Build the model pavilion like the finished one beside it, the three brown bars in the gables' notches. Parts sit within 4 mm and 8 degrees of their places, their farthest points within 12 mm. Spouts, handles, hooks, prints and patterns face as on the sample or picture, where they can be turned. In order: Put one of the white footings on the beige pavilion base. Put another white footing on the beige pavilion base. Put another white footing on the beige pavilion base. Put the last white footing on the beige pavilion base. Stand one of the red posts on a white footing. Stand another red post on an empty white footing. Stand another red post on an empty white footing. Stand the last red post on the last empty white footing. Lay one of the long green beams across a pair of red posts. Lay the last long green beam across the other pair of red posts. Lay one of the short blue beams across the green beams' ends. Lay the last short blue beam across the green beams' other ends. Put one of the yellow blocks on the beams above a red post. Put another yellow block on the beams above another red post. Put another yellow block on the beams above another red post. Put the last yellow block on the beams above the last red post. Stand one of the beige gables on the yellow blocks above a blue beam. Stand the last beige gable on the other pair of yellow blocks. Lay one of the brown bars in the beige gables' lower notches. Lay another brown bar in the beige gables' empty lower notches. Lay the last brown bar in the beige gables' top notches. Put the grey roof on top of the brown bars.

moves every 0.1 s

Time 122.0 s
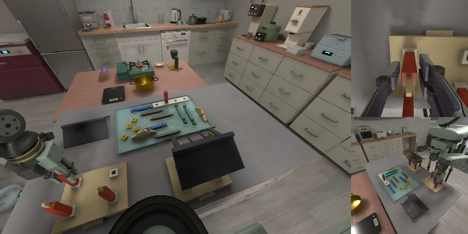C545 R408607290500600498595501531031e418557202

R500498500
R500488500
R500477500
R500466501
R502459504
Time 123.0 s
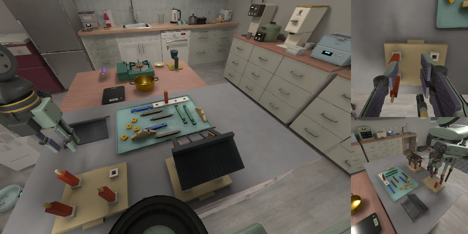C545 R417580305499600498595501531036e416543219

R527493546e489496549
R528495547500499499500e491499551
R528497547e495497552
R528499546e500494548
R529500548
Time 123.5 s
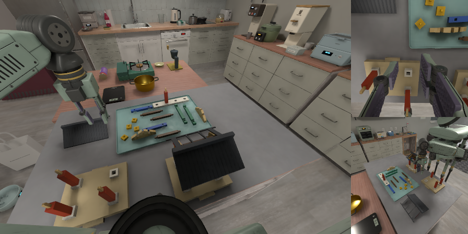C545 R432577330500600497595500532036e412540247

R529501548
R528502548
R528503547502499500500
R528504547
R528504546
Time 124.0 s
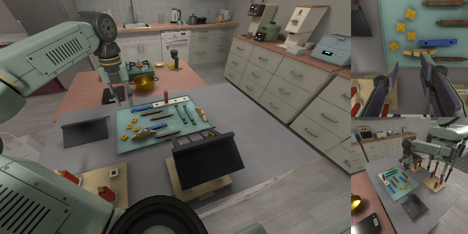C545 R448578356500600498594500533036e419537274

R528505548
R527506547
R528506547
R528507547
R527508547501499500500
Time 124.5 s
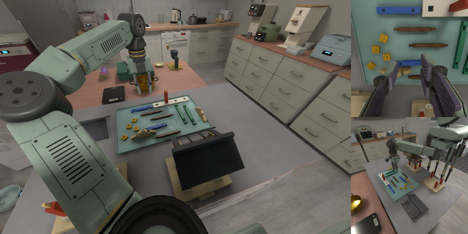C545 R464581382501600498594500533036e433539300

R527508547
R527508546
R526509545
R524510543
R521513537
